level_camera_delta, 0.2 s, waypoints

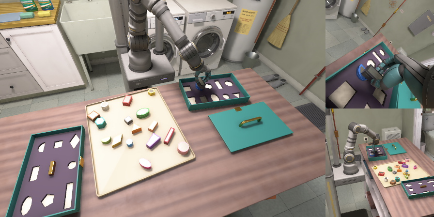R 207 540 648, -1 100 0, 96 1 27, 21, tips 13 21 104, 20 55 105, 6 55 105. Base. Camera 1478, 1 76 65, 100 -2 0

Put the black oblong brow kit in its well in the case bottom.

R563511525500505499485t501512497i499493498m500494498 B500500500
